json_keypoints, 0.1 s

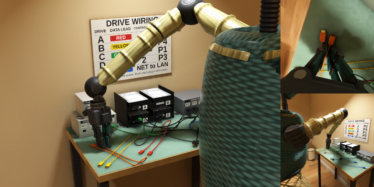R 651 189 21, -14 -2 -99, 14 -99 -1, 13. Base. Camera -493 692 619, 82 -49 -30, -52 -85 -3
{"arm": {"points": [668.2, 190.7, 140.0, 648.7, 205.2, 21.3, 653.5, 172.4, 21.1]}, "base": [0.0, 0.0, 0.000]}

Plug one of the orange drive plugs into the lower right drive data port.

{"arm": {"points": [668.3, 190.6, 139.7, 648.1, 209.6, 21.0, 654.2, 167.9, 20.8]}, "base": [-0.1, 0.0, 0.000]}
